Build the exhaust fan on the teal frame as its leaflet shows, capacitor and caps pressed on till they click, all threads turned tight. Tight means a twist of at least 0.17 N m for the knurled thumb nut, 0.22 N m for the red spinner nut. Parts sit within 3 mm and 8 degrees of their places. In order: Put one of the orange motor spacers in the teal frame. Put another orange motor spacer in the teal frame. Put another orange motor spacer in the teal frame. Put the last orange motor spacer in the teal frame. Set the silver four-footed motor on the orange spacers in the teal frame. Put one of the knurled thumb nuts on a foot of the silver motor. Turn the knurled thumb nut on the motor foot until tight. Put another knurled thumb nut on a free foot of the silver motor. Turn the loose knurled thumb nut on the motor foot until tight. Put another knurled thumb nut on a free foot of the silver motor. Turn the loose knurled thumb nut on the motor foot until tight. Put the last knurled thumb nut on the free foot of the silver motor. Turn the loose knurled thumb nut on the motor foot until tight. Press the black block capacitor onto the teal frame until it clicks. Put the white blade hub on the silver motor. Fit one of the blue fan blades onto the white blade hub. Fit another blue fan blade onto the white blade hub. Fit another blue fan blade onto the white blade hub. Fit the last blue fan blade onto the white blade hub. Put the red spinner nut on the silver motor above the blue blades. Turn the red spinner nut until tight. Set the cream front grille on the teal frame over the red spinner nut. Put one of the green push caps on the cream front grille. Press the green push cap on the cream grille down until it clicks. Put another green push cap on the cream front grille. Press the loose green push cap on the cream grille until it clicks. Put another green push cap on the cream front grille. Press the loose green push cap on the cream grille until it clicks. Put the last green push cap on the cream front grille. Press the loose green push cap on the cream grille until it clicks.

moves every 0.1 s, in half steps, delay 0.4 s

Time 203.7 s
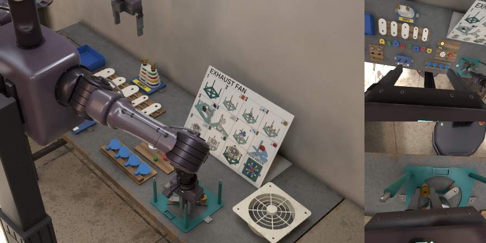C540 R497854551500600500425500566022e496732496 L446747672500600500573500431110e371668664

hold
hold
R498498500498468500500
R498498500498434500500
R496498501500424500500
R496498499500430500500
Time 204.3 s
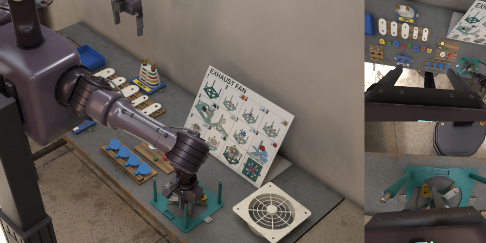C540 R497854550500600500424500565031e496732496 L446747672500600500573500431110e371668664

R498498500500454500500
R498500500500478500500
R496500499
hold
R496498499
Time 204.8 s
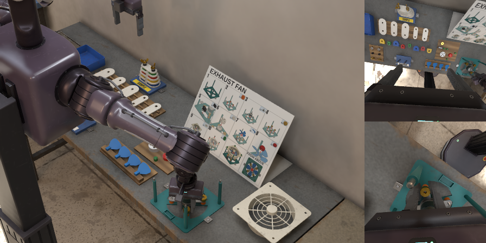C540 R497854551500600500401500515031e496732496 L446747672500600500573500431110e371668664

R496498499500500498469
hold
R498498500500500500500
R498498500
hold
hold
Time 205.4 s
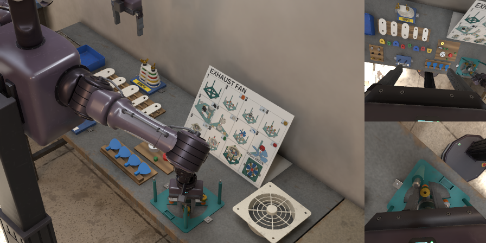C540 R497854551500600500400500509031e496732496 L446747672500600500573500431110e371668664

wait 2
R496498499500520500500
R496498499500540500500
R496498499500554500500
R496498499500560500500
R496498499500560500500
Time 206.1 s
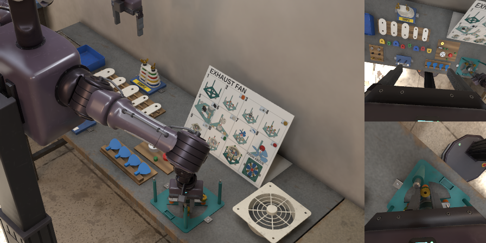C540 R497854550500600500400500509023e496732496 L446747672500600500573500431110e371668664

R496498499500558500500
R498498502502548500500
R498498502500536500500
R498498500500528500500e505498507
R498498500500518500500
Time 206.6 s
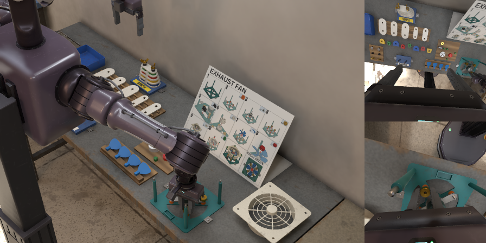C540 R497854550500600500416500554023e496732496 L446747672500600500573500431110e371668664

R498498502500510498500
hold
R498498500500504500500
hold
hold
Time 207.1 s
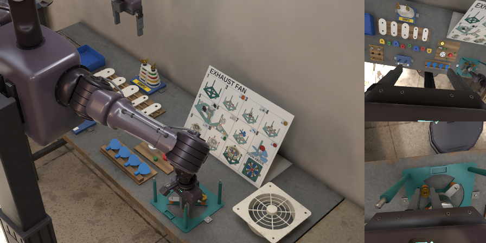C540 R497854550500600500435500576022e496732496 L446747672500600500573500431110e371668664

R498498500500504500511
hold
hold
hold
hold
hold
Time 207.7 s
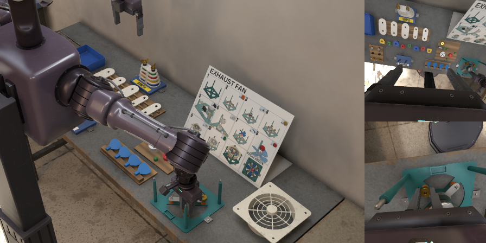C540 R497854550500600500437500577022e496732496 L446747672500600500573500431110e371668664

hold
hold
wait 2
R496498499
hold
hold
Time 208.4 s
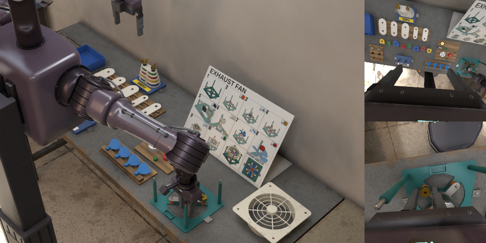C540 R497854550500600500438500578033e496732496 L446747672500600500573500431110e371668664

hold
R496484499
R496466501
R495442505
R491426515
R480422543500498500500
R467430571
R461454595500498500500
R457480608500498500500
